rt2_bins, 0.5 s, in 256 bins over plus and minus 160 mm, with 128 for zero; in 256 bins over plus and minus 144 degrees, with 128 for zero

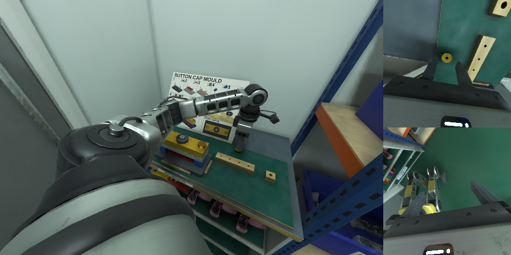R 200 -299 1053, 0 0 -100, 0 -100 0, 110. L 474 308 886, 0 0 -100, -88 -47 0, 44. Base. Head 58 35. Camera 87 75 1249, 43 69 -58, 85 -53 0

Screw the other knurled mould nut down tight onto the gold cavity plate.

0 128 128 128 128 128 128 0 129 128 100 128 128 128 153 128 128 128 128 128
